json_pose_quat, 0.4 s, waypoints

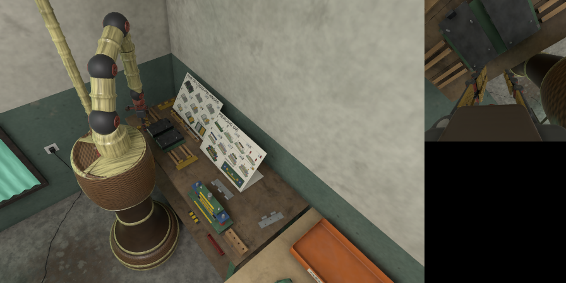R 229 310 931, 1 -1 -100, -29 -96 0, 44. Base. Camera 113 -937 2173, 29 58 -76, 91 -41 3
{"arm": {"position": [0.229, 0.310, 0.931], "rotation": [0.002, 0.989, -0.149, 0.004], "gripper": 0.044}, "base": [0.000, 0.000, 0.000]}

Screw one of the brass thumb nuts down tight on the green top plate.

{"arm": {"position": [0.198, 0.407, 0.901], "rotation": [-0.005, 0.997, -0.076, -0.003]}}
